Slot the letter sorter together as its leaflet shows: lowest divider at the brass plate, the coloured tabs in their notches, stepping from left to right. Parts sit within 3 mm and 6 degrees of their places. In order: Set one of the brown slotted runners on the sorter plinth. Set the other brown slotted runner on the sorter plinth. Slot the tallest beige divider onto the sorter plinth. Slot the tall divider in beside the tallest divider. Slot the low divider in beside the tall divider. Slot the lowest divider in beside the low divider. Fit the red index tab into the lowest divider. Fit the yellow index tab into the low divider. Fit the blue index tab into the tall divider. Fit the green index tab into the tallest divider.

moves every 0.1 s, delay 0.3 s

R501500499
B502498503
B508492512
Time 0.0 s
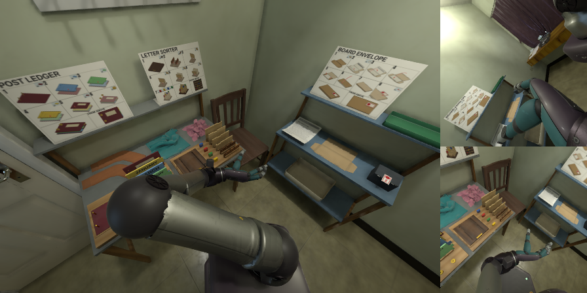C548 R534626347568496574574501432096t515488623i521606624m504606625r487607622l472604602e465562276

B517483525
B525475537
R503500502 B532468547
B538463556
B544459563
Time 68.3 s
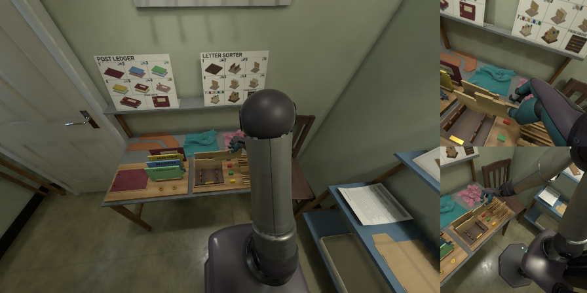C548 R508655384459591504491492599002t515537625i524554626m506555626r490541560l479541554e518540307

R457524487502500500500
R469532490
R481534493
R491533496
R497526498
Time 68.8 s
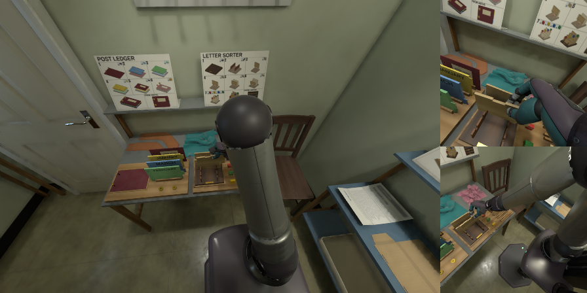C548 R487662378459591507491489599002t515537625i524554626m506555626r490541560l479541554e506543306

Re486514510
R501506499
hold
hold
hold
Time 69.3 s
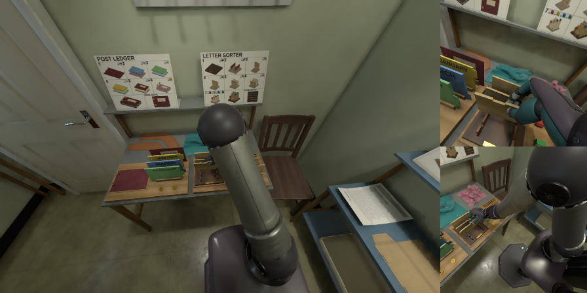C548 R485672377459591507491488599002t515537625i524554626m506555626r490541560l479541554e498550312

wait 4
R502500499501501501500
R502502499501503501500
R502504499502504502500
R501504499502505502500
R501505499502504502500
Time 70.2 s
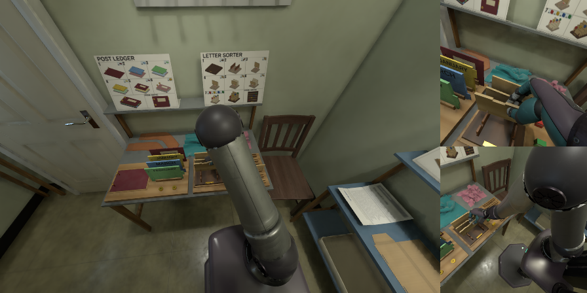C548 R485672377458590508492488599002t515537625i524554626m506555626r490541560l479541554e497551312

R501505499
R502506499
R502507499
R501506500
R500506499
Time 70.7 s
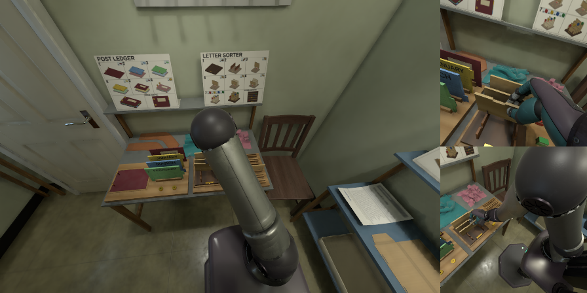C548 R485675377457589512497485599002t515537625i524554626m506555626r490541560l479541554e494554313

R501507499
R501507499
R501505500
hold
hold
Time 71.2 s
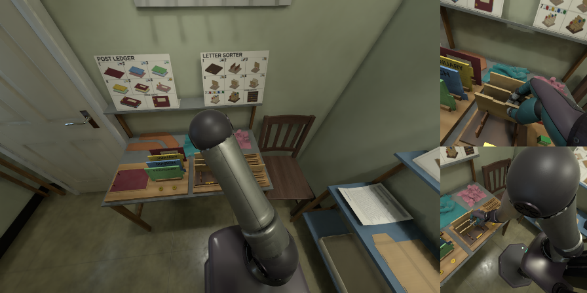C548 R485678377457589512497485599002t515537625i524554626m506555626r490541560l479541554e493556315

hold
hold
R501500499
R501501499
R501503499
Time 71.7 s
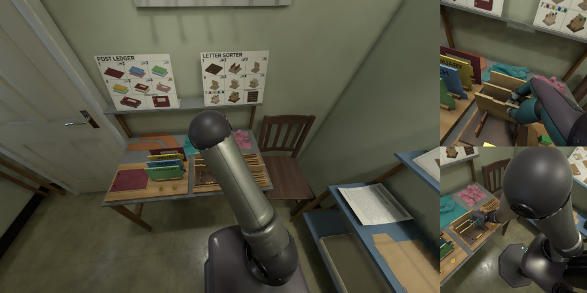C548 R485679378457589512497485599002t515537625i524554626m506555626r490541560l479541554e492557316

R501505499
R501506499501500501500
R501506499503502501500
R501506499506503501500
R501507498508505501500
R501507499509506501500
